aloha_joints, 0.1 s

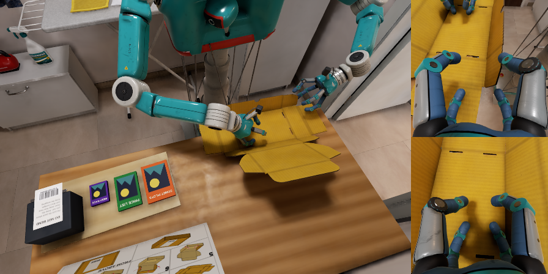R joints 46 31 -52 92 -101 57 -83, 451 -11 29, 3 71 -71, 70 -52 -49, 50, tips 0 -31 123, 32 0 123, 0 32 123, -31 0 123. L joints 28 67 -47 107 -60 47 -119, 385 209 50, 4 -83 -56, -70 -42 58, 75, tips 0 44 123, 44 0 123, 0 -44 123, -45 0 123. Torso joints 481. Base. Camera 781 -302 708, -47 14 -87, 30 95 -1
[0.496, 1.171, -0.827, 1.871, -1.048, 0.824, -2.076, 0.60, 0.000, 0.044, 0.123, 0.044, 0.000, 0.123, 0.000, -0.044, 0.123, -0.045, 0.000, 0.123, 0.796, 0.543, -0.904, 1.607, -1.755, 0.989, -1.455, 0.40, 0.000, -0.031, 0.123, 0.032, 0.000, 0.123, 0.000, 0.032, 0.123, -0.031, 0.000, 0.123, 0.481, 0.000, 0.000, 0.000]

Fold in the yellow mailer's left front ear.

[0.567, 1.106, -0.851, 1.816, -1.067, 0.866, -2.056, 0.60, 0.000, 0.045, 0.123, 0.045, 0.000, 0.123, 0.000, -0.045, 0.123, -0.045, 0.000, 0.123, 0.779, 0.537, -0.913, 1.586, -1.754, 0.984, -1.473, 0.58, 0.000, -0.031, 0.123, 0.032, 0.000, 0.123, 0.000, 0.055, 0.124, -0.067, 0.000, 0.122, 0.480, 0.000, 0.000, 0.000]
